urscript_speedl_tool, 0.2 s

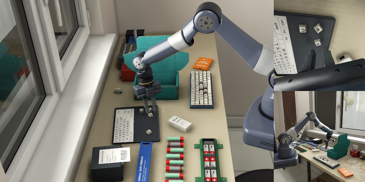R -26 1014 1404, 8 98 -20, 93 0 37, 23. Base. Camera 1057, -5 54 84, 100 9 0

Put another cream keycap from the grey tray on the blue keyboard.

speedl(in_tool([0.005, -0.004, 0.019, 0.00, 0.00, 0.00]), a=5)
rq_move(202)
set_base([0.000, 0.000, 0.00])
